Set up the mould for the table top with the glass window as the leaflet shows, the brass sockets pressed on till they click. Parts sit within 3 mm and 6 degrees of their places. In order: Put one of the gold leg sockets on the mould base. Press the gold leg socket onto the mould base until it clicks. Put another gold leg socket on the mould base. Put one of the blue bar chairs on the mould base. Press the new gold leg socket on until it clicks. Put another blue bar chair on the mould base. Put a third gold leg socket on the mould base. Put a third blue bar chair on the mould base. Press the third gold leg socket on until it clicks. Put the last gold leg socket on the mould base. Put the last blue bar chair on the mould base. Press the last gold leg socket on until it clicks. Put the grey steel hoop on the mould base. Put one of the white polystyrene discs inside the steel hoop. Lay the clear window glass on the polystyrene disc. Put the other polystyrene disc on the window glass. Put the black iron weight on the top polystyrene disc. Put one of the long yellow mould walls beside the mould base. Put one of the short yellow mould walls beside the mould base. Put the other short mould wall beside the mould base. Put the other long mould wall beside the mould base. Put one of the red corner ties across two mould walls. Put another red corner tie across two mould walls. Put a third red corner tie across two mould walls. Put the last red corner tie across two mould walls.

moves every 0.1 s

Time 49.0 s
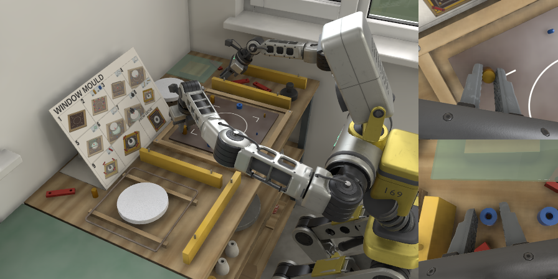C540 R508746642437577514522500597031e605698599 L473738549485594531591500542017e510688465

hold
R499501500
R499501500500500500469 L500508500499500500510
L500508500499500500509
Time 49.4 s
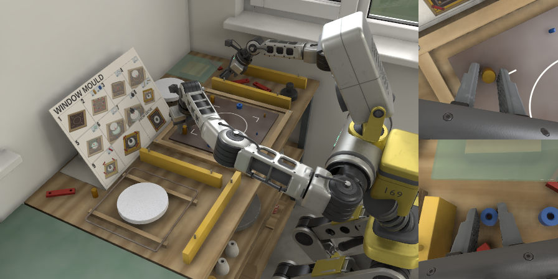C540 R507746642437577514522500597020e605698599 L473740548485594530591501542027e510688465

hold
hold
L501497500
L500489500
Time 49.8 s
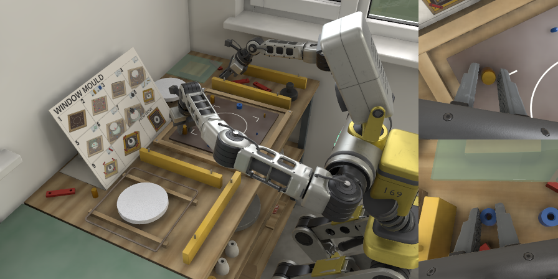C540 R507746642437577514522500597020e605698599 L473739549485594530591501542026e510689466

L500480500
L501478501
L502482503
L506491508
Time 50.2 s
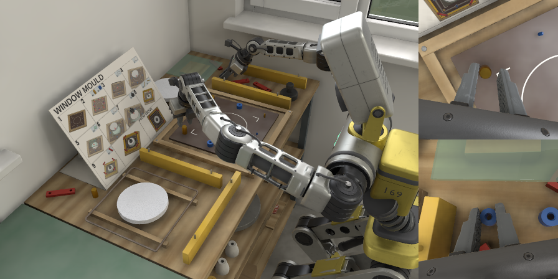C540 R507746642437577514522500597020e605698599 L474731549485594530591501542026e511685467

L510498511
L509505508
L503510503
L501514500500500499500
